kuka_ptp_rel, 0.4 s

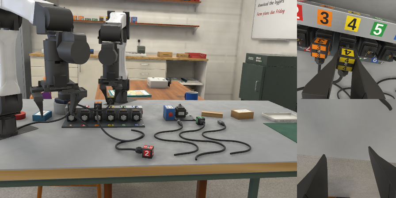R joints -3 2 103 74 89 27, 304 -291 119, 1 1 -100, 50 86 2, 74. L joints 57 24 81 74 90 8, 236 13 93, 0 0 -100, 75 66 0, 27. Camera 904 -769 331, -52 82 -22, 84 54 4

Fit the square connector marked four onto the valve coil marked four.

L: PTP_REL {A1 -0.53, A2 0.08, A3 0.72, A4 -0.99, A5 -0.47, A6 -0.47}
L: GRIP(17.3)
